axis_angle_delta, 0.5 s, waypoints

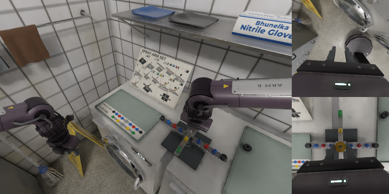R 511 -169 166, 35 -20 -91, -50 -87 0, 35. L 366 370 78, -1 -1 -100, -5 -100 1, 30. Base. Camera 138 11 678, 72 8 -69, 11 -99 0

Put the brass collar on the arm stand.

right position: 0.1 0.0 -3.0; rotation: -0.91 0.42 -0.02 0.4; gripper: 0.0
left position: 0.0 0.0 0.0
base: 0.0 0.0 0.0
